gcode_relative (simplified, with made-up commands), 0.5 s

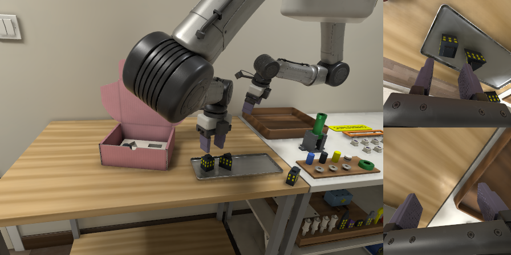R 200 -157 947, 21 -17 -96, -2 -99 17, 94. L 206 179 900, 0 0 -100, -42 -91 0, 43. Base. Camera -59 746 1239, 47 -78 -41, -84 -54 5

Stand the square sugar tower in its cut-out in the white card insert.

T2 G91 G1 X10.1 Y-5.0 Z-49.8 A0.5 B-0.1 C-1.5 S38.4
